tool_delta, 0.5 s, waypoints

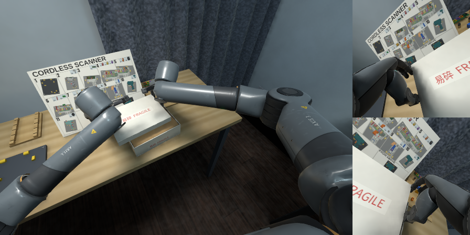R -83 490 560, 5 100 3, -44 0 90, 36, tips 15 12 123, 27 83 125, 6 44 74, -13 40 66. L -282 485 406, -1 100 -1, 67 0 -74, 57, tips 14 -10 123, 27 -83 125, 6 -84 125, -13 -41 66. Base. Camera 610, 0 74 67, 100 0 0

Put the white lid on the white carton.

R506499497500499498502t501499500i500500500m500500499r500500500 L503502498500501501502t503501500i500499500m500500500r500500499 B500500500
